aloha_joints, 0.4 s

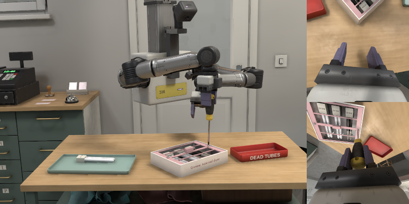R joints 101 30 -87 64 -85 102 -166, 654 -243 222, 0 -1 -100, -34 94 -1, 31. L joints 87 11 -86 107 -123 66 51, 483 -138 126, 41 -50 -76, -77 -64 1, 56. Torso joints 250. Base. Camera 1667 -1161 496, -82 54 -19, 55 83 -3
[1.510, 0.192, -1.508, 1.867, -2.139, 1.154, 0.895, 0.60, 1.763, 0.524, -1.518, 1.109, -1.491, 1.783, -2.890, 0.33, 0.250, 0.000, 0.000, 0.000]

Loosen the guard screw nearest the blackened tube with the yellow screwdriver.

[1.510, 0.192, -1.508, 1.866, -2.139, 1.154, 0.895, 0.60, 1.771, 0.524, -1.516, 1.103, -1.486, 1.785, -2.607, 0.23, 0.250, 0.000, 0.000, 0.000]
